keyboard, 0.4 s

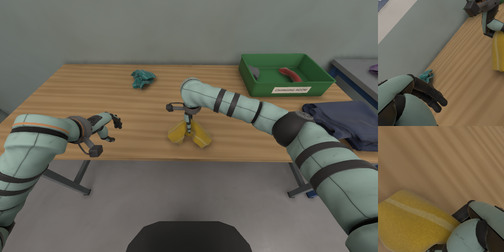R 0 483 365, 1 89 -46, -1 46 89, 1, tips 11 28 105, 18 42 105, 4 43 106. L -239 377 271, 3 99 17, -17 17 -97, 34, tips 13 -16 104, 17 -62 105, 3 -63 105. Base. Head 0 43. Camera 541, 0 78 62, 100 0 0

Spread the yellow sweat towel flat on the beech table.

R> a1 f19 w37 e1 x1
